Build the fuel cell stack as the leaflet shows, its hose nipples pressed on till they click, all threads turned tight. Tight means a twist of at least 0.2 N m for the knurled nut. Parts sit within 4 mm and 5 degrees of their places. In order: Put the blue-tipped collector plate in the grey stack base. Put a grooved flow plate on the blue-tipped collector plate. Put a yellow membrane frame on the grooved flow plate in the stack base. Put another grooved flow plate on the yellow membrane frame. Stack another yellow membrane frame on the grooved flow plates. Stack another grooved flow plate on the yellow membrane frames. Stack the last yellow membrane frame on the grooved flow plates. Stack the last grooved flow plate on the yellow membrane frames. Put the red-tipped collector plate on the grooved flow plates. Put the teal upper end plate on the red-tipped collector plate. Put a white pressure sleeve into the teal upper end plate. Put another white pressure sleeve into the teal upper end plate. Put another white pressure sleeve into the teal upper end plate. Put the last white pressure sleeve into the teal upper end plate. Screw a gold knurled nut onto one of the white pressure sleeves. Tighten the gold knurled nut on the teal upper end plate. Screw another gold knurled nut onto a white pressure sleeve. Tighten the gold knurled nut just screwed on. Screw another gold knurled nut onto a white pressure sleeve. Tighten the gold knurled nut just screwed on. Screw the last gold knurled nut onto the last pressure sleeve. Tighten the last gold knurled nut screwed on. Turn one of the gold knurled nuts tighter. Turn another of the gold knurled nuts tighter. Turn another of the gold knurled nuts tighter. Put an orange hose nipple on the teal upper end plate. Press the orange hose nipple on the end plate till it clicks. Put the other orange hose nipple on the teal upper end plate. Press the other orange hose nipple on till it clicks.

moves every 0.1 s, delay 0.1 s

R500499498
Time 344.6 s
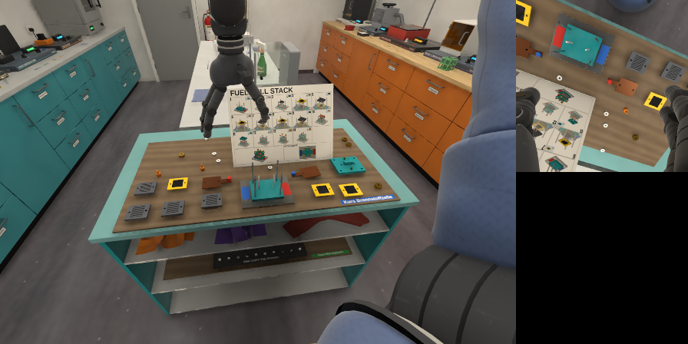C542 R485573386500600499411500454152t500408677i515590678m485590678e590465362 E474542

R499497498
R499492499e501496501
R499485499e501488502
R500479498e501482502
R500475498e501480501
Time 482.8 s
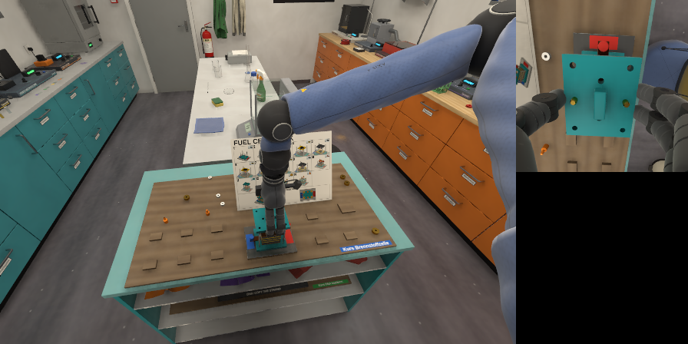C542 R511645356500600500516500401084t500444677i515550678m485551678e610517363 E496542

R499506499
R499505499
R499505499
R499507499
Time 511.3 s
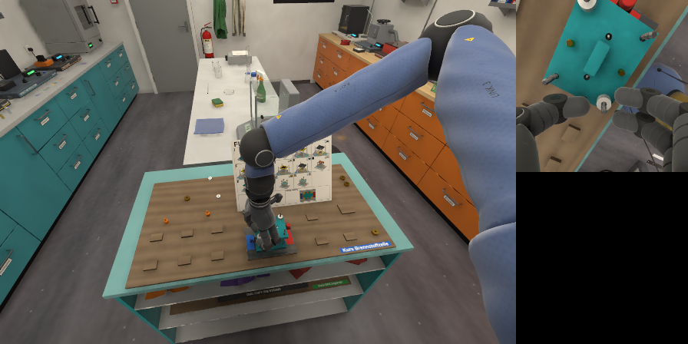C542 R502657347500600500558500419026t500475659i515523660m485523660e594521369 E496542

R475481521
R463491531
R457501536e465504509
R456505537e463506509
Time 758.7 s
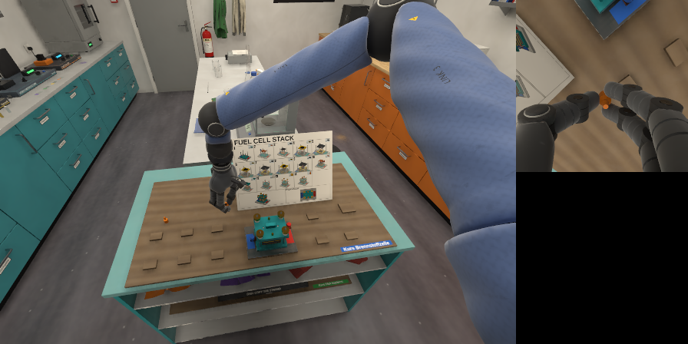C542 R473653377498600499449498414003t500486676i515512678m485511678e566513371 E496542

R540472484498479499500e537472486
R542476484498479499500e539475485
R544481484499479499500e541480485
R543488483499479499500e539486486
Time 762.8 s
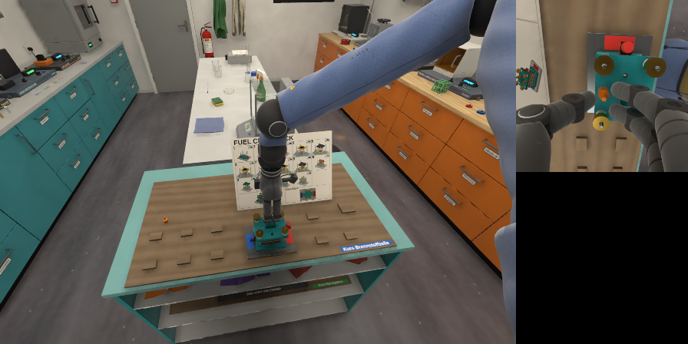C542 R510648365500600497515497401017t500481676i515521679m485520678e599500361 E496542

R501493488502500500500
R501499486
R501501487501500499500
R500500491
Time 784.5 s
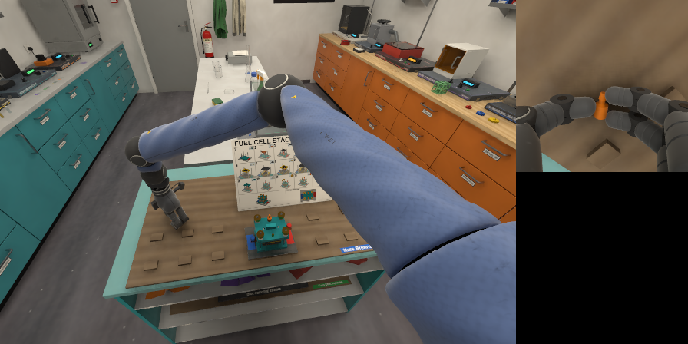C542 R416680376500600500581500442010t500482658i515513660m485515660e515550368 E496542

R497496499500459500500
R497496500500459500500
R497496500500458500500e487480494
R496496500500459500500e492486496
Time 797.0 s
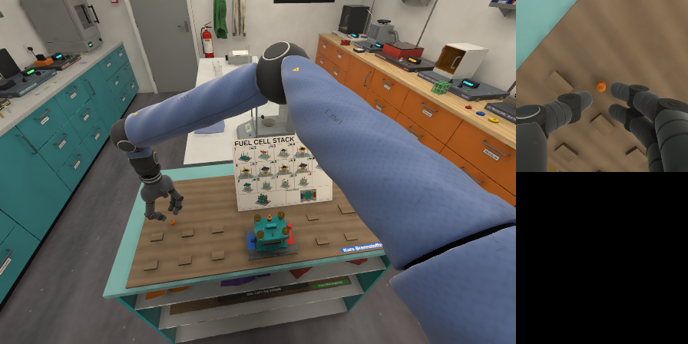C542 R415664374500600499559501581019t500477676i515519677m485519677e514535367 E496542

R500500498500496500500t500499501i500503501m500502501
R500501499
R500501499500498500500
R500501499
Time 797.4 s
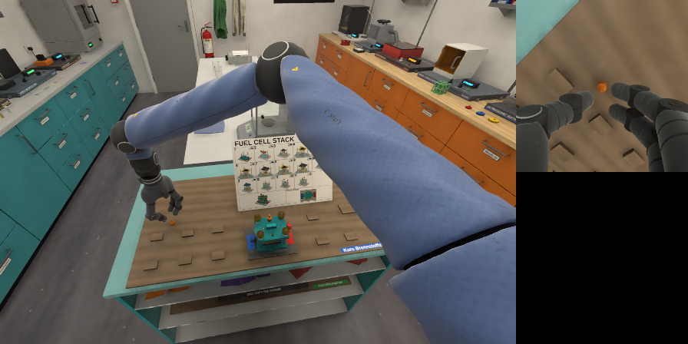C542 R414665373500600499555501584020t500478676i515521678m485520678e514534367 E496542

hold
R501501499m500501500
hold
R500501499
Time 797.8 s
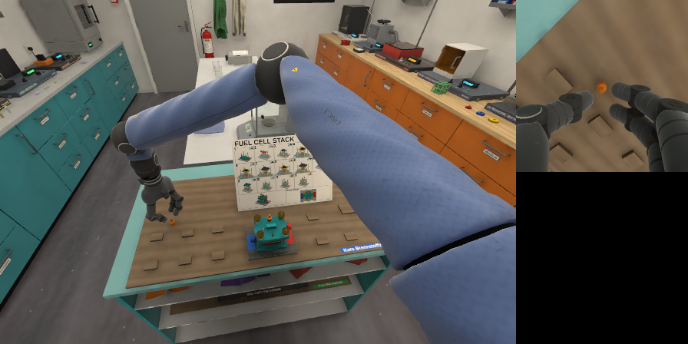C542 R415666373500600500554500584021t500477677i515521678m485521678e514535367 E496542

hold
R500501498
hold
R500501499
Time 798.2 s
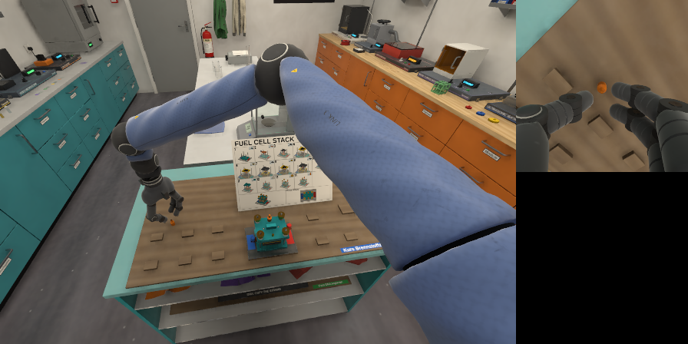C542 R415667373500600500554501584021t500477677i515521678m485521678e514535367 E496542

hold
R500500499
hold
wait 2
R499503497500499500500
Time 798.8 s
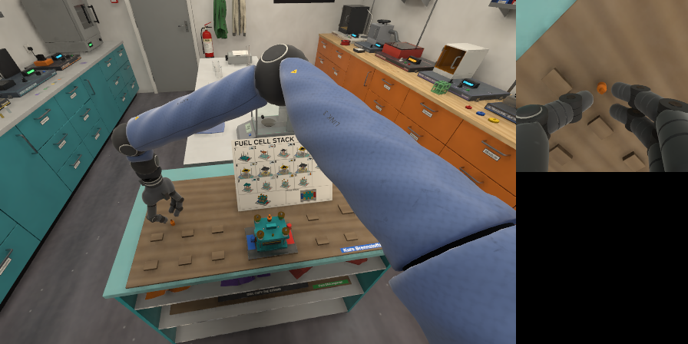C542 R415667373500600500554500584021t500477677i515521678m485521678e514535367 E496542

R498508496
R499513497501499500500
R499515498
R499515499
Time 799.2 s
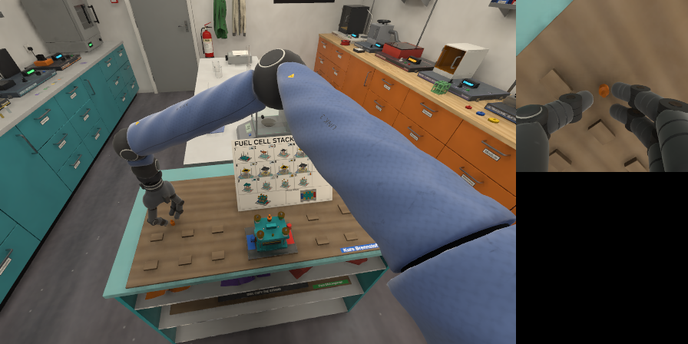C542 R414671372500600500553500585021t500477677i515521678m485521678e513538367 E496542

R500514499
R501511499
R500508499
R500503499
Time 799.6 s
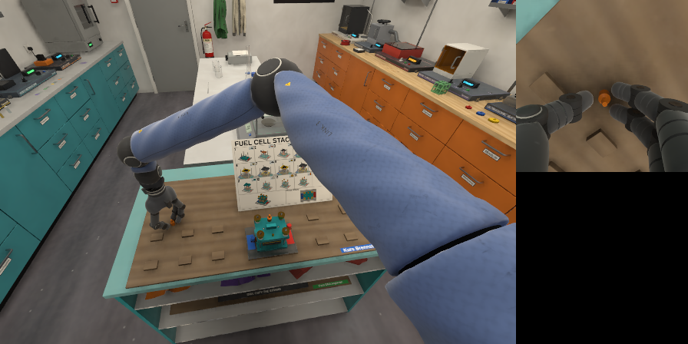C542 R414677372500600500553500585021t500477677i515521678m485521678e512542367 E496542

hold
R500499499500500500500
hold
Rt500504500i500496500m500496500
Rt500505500i500495500m500495500
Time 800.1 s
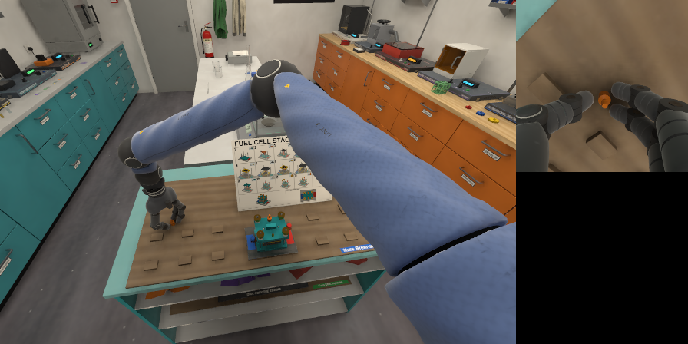C542 R414678372500600500553500585021t500478676i515521678m485521678e512543367 E496542

hold
Rt500505500i500495500m500495500
Rt500505500i500495500m500495500
Rt500505500i500495500m500495500
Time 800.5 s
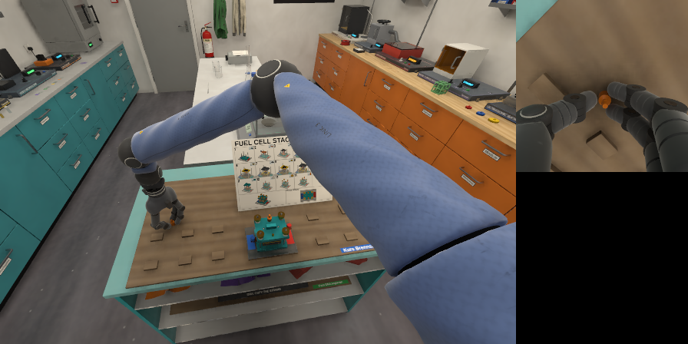C542 R414678372500600500553500585010t500483677i515515678m485515678e512543367 E496542

Rt500505500i500495500m500495500
Rt500501500i500499500m500495500
Rt500502499i500499499m500499499
Rt500505498i500497499m500498499
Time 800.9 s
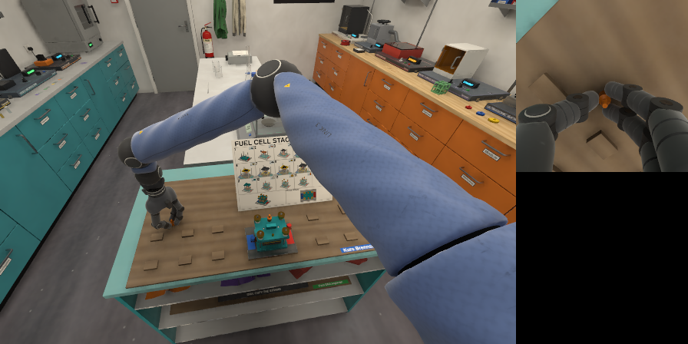C542 R414678372500600500553500585005t500485677i515513679m485511679e512542367 E496542

R500500499i500496499
hold
Rm500498499
hold
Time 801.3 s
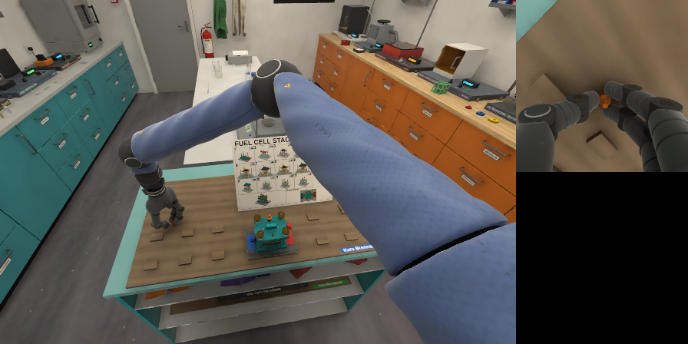C542 R414678372500600500553500585004t500486677i515512678m485511678e512542367 E496542

hold
R500495499
R502490499
R507484497500499500500
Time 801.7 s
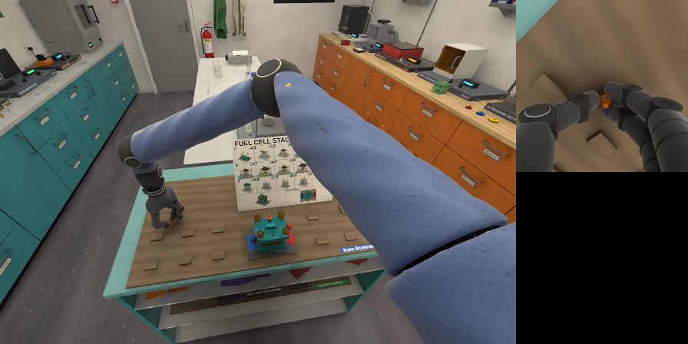C542 R414677372500600500553500585004t500486677i515512679m485511678e512542367 E496542

R516480494500498500500
R527478492500497500500
R536477490500497500500
R543478488500496500500
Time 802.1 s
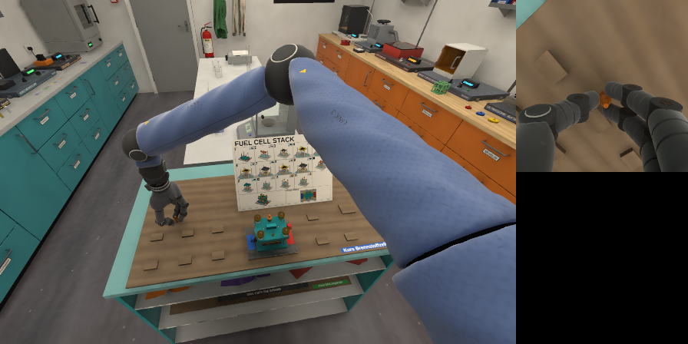C542 R423669370499600500550500587004t500486677i515512679m485511678e519536369 E496542

R545478487499495499500
R546479486499494499500
R546479486499494499500
R546479486499495499500
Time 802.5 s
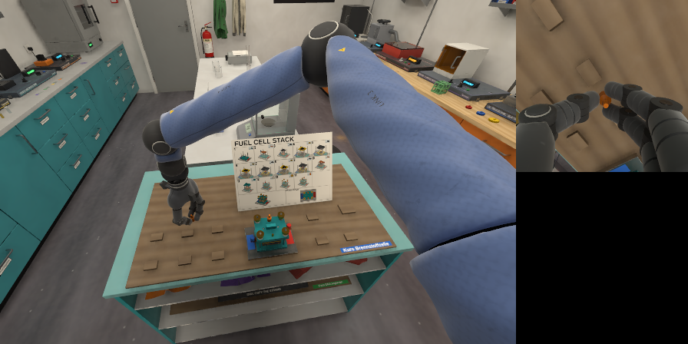C542 R442660365499600501543500590004t500486677i515512679m485511678e537527372 E496542

R546479486499495499500
R546479486499495499500
R546479486499495499500
R545480486499494500500
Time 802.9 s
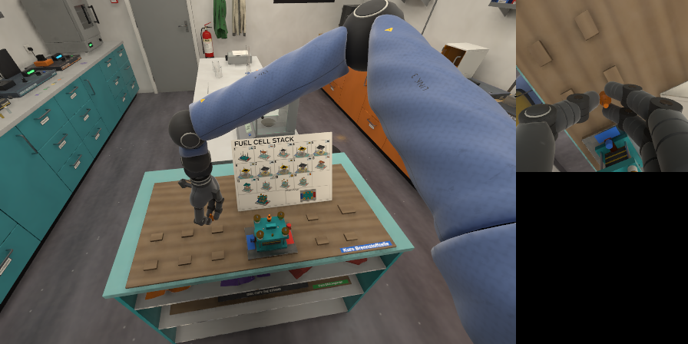C542 R462651360499600500537500593004t500486677i515512679m485511678e556518372 E496542

R545481486499494500500e545482492
R546483486499495499500
R547486486499495499500
R549491486499495499500
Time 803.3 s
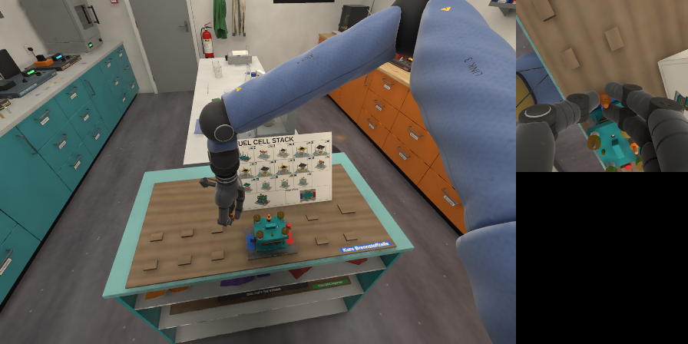C542 R481644355499600500529500596004t500486677i515512679m485511678e575510370 E496542

R549494486500495499500
R547497486500494499500
R543499486499494499500e542499487
R536502488499495499500e535500488
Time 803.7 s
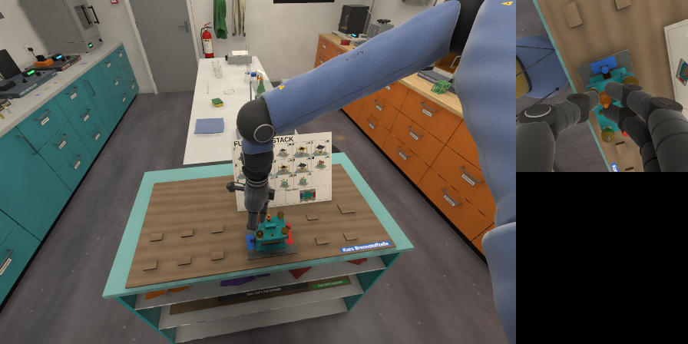C542 R502642350499600500521500598004t500486677i515512679m485511678e596508365 E496542

R528504491500496499500
R516507494500497499500
R507507497
R501504499
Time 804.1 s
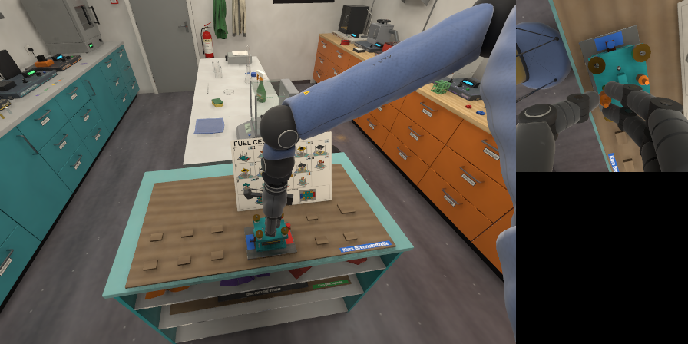C542 R512644347499600500516500599004t500486677i515512679m485511678e607509362 E496542

R499501499
hold
R499499499500499500500
hold
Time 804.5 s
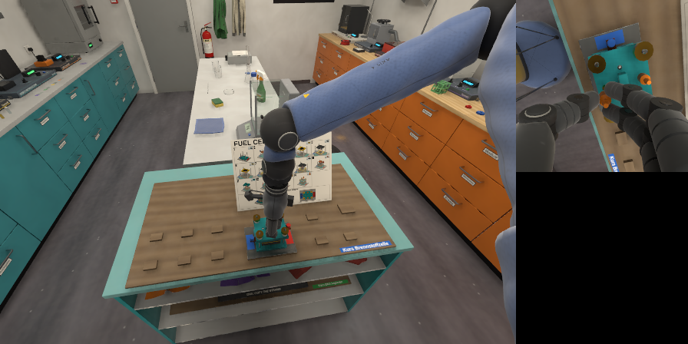C542 R513645347500600500515500599004t500486677i515512679m485511678e607510362 E496542

hold
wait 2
R498499498
hold
R498499499
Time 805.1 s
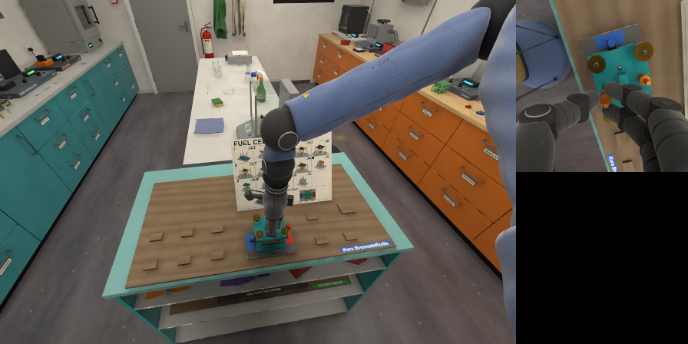C542 R512645347500600499515501599004t500486677i515512679m485511678e607510362 E496542

hold
hold
hold
R499503499
R499508499
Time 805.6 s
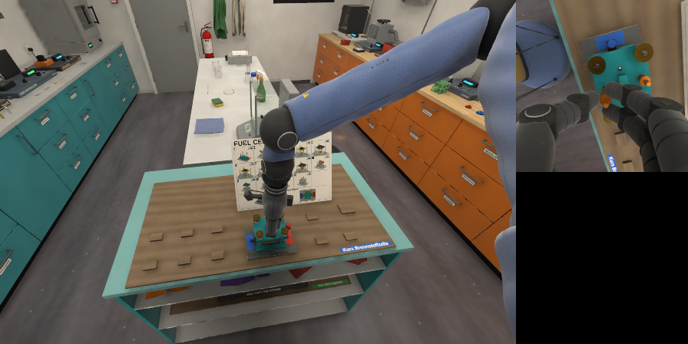C542 R512646347500600499515501599004t500486677i515512679m485511678e607510362 E496542

R499511499
R499511498
R499510498
R499508499
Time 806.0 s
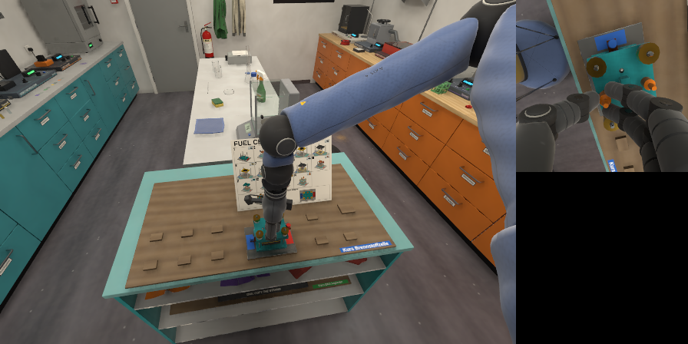C542 R512651347500600499515501599004t500486677i515512679m485511678e606514363 E496542

R499505499
R500503498
R500503498
R499504499
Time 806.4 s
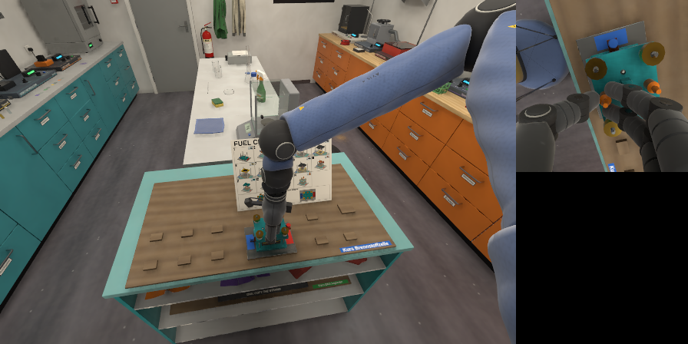C542 R512653347500600499515501599003t500486677i515512679m485511678e606516364 E496542

hold
hold
hold
Rt500503498i500499499
Rt500500499i500502500m500501500
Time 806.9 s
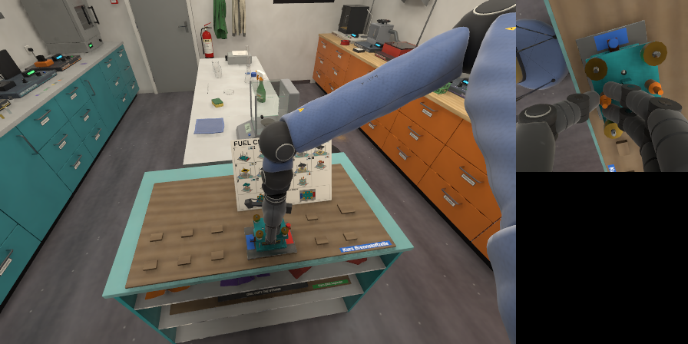C542 R512654347500600500515500599003t500486677i515511678m485511678e606517365 E496542

Rt500496500i500506500m500505500
Rt500496500i500507501m500506500
Rt500496500i500508501m500506500
Rt500498500i500509502m500504500
